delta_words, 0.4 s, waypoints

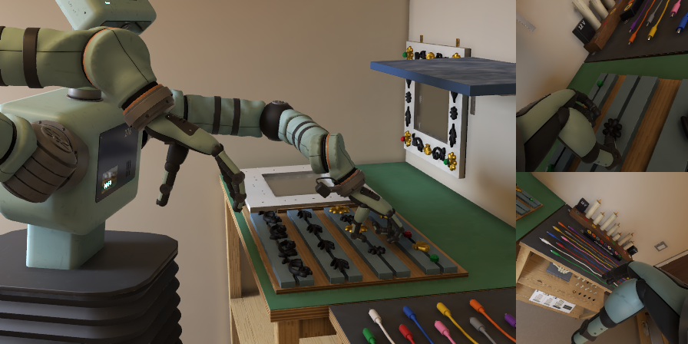R -80 232 786, 0 100 0, 98 0 -21, 81, tips 13 -10 103, 18 89 104, 3 90 105. L 218 457 1207, 0 100 0, -97 0 24, 24, tips 13 -14 91, 14 -64 92, 5 -36 62. Base. Camera 495, -1 24 97, 100 3 0

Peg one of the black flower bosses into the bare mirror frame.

R near 1 tipaway 0 L left 1 down 25 cw 1 open 1t500500500i500500499m500500501 B500500500
